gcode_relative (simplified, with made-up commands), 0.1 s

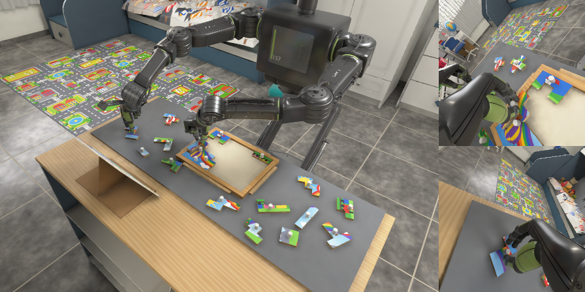R 589 -375 45, 0 0 -100, -37 -93 0, 20, tips 15 30 124, 23 65 125, 6 66 125, -10 40 65, -21 39 59. L 475 -113 55, 0 -1 -100, 33 94 -1, 5, tips 15 -37 124, 24 -56 126, 6 -58 125, -10 -40 63, -22 -39 57. Base. Camera 1093 455 732, -60 -47 -65, -63 78 3

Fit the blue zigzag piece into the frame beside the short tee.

T1 G91 G1 X0.3 Y0.2 Z-3.0 A0.0 B0.0 C0.0 S18.2
T1 M100 (middle) 1.0 -0.1 0.0
T2 G91 G1 X-0.3 Y0.1 Z-3.5 A0.0 B0.0 C0.0 S0.0
